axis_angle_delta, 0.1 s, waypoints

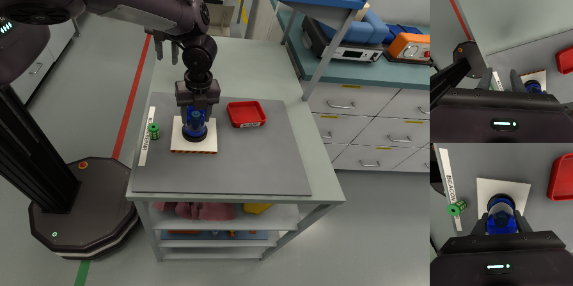R 528 -29 940, 0 0 -100, 97 23 0, 57. L 427 148 1014, 0 0 -100, 94 -34 0, 40. Base. Camera 530 -503 1436, 9 61 -79, 99 0 11

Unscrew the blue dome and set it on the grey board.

right position: 0.1 -0.1 0.1; rotation: 0.00 0.00 1.00 15.2; gripper: 5.0
left position: 0.0 -0.1 0.0; rotation: 0.05 -0.29 -0.96 0.8
base: 0.0 0.0 0.0
